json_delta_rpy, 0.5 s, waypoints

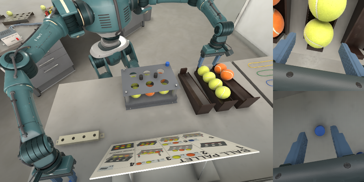R 596 -527 57, 27 -13 -95, -46 -89 0, 44. L 521 349 102, 0 -1 -100, -45 -89 1, 79. Base. Camera 791 -307 626, -53 31 -79, 57 82 -6

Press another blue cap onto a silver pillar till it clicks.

{"right": {"position": {"x": 1.4, "y": -1.0, "z": -29.9}}, "left": {"position": {"x": 0.1, "y": -0.1, "z": 0.0}}, "base": {"forward": -0.1, "left": 0.1, "turn_left": 0.0}}
